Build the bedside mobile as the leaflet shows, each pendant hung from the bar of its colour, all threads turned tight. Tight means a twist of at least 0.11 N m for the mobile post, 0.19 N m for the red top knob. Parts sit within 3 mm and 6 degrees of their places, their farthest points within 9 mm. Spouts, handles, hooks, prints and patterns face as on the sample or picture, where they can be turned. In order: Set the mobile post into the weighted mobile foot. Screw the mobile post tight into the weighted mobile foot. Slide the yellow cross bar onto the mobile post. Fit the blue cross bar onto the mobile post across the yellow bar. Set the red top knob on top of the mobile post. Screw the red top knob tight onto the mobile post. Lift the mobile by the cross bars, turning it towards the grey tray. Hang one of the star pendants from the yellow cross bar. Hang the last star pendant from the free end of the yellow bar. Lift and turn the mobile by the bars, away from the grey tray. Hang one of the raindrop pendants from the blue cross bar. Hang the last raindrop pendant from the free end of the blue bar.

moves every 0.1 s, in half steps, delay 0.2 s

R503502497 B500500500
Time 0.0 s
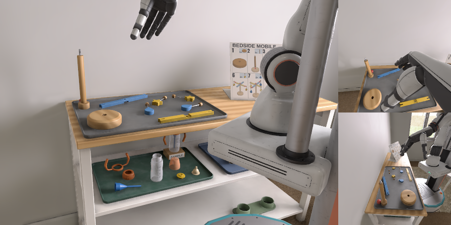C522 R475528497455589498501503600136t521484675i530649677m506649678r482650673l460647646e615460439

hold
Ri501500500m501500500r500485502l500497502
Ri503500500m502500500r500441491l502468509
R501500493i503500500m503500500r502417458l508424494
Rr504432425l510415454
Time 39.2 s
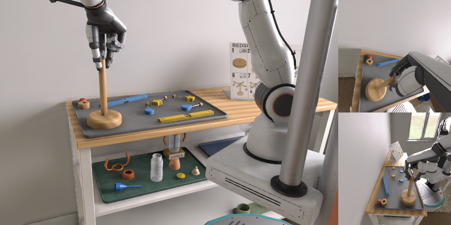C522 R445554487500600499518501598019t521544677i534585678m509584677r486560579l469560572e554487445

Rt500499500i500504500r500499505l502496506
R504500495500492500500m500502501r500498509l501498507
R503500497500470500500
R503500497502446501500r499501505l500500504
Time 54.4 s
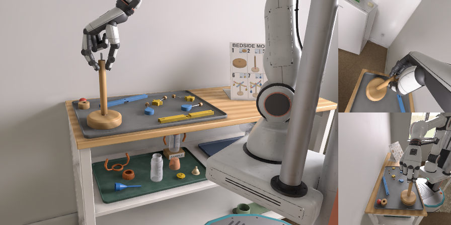C522 R445555487501600498400501498015t522548677i534583678m509584678r486558584l470558576e579480449

R500500494503554500500r499502498l500501498
R501500496503554500500
R501500496501556498500
R501502496501562498500
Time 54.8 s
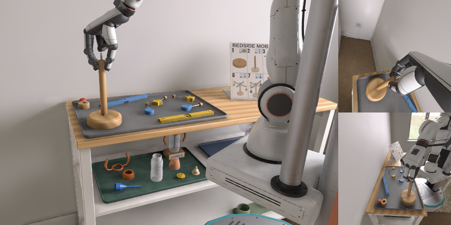C522 R445555487500600498407501538015t522548677i534583678m509584678r486559581l469559573e583480446

R501502496503570500500
R501500496503578497500
R501502496501582496500
R501502496501588496500
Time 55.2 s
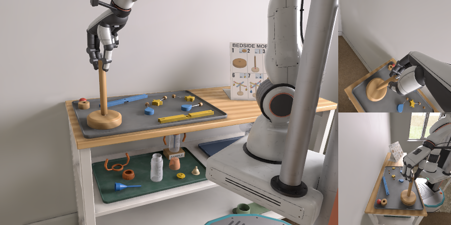C522 R445555488499600498435501576015t522547677i534583678m509583678r486560580l469560572e579480446

R501502496503584497500t500509497i499497499m500496498
R501502496500574497500t500502500i500499500m500499500
R502502494500556497500t501500500i500501500m500501500
R502502494500528497500t501499500i500502500m500502500
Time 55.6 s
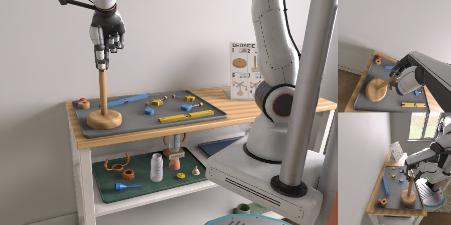C522 R445555488499600499492501600015t521547677i533583678m509583678r486560580l469560572e563484445

Rt501499500i500503500m500502500
Rt501498500i500503500m500503500
Rt500495499i500506500m500507499r500499502l501498503
Rt500497499r500499505l500498505
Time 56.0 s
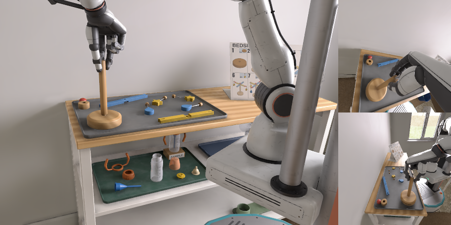C522 R445555487499600500518501598019t521545677i534585678m509586678r486560580l469560572e554487445

Ri500504500r501496507l501497508
R504502495m500501500r500498509l500499505
Rl500501504
Rr500501505l501500502
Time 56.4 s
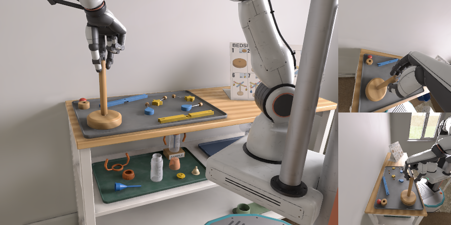C522 R445555487500600499518501598029t522541676i534591678m509592677r486558585l469557577e554487445

Rr500500503l501500502
Rl501500502
R503502497500498500500r500500501l500499502
R503502497500480500500r500500501
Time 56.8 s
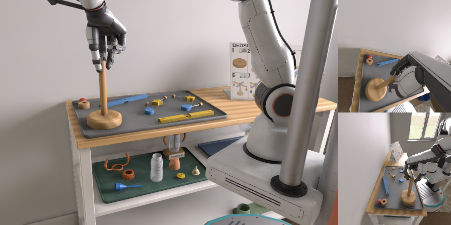C522 R445555487500600499518501598030t522541676i534591678m509592677r486557592l469557582e554487445

R503500497500456500500
R504498495500432500500l501499501
R502498494500416500500
R502498494500412503500
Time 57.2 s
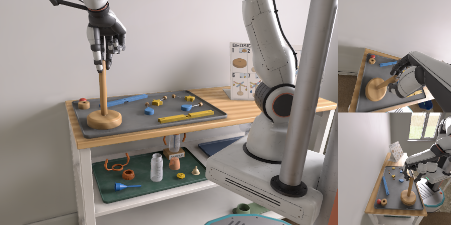C522 R445555488501600499502501600030t522541676i534591678m509592677r486557594l469556584e559485445

R502498494499414504500
R502498494499420504500
R504498495500428503500
R503496497500438503500
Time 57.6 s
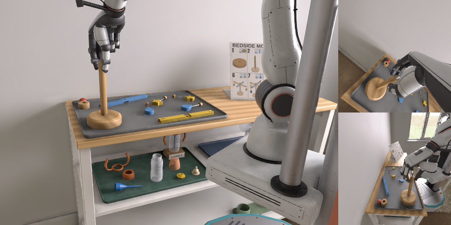C522 R445556487502600499442502582030t522541676i534592678m509592677r486557594l470555584e576481446

R503498497499444504500
R503498497499446504500
R501500496499446504500
R501498496499446502500
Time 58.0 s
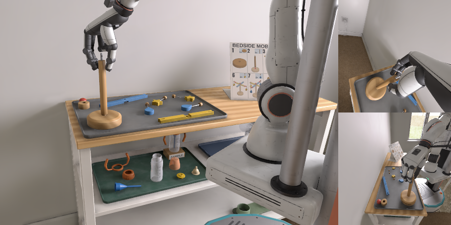C522 R446555488501600500408501539030t522541676i534592678m509592677r486557594l470555584e583480446

R501500496499446502500
R501500496499444502500
R501500496499442502500
R501500496497438500500
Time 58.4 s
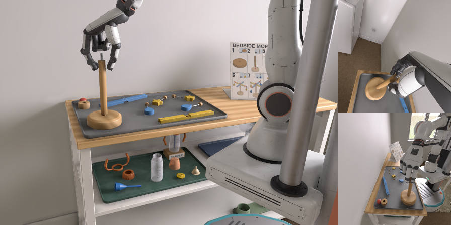C522 R445555488500600500400500504030t522541676i534592678m509592677r486557594l470555584e581480448

R501500496497434500500
R501502496498428499500
R501502496498422499500m500499500
R501502496497418497500t500504500i500496500m500496500
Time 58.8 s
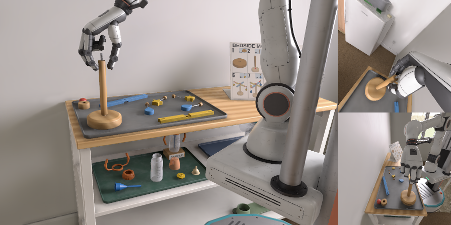C522 R445554488499600501409500458030t522541676i534592678m509592677r486557594l470555584e572482453

R502502494497418497500
R504502493497426497500i500496500m500496500
R504504493498434496500t500503500i500496500m500496500
R508510491497454495500i500496500m500496500
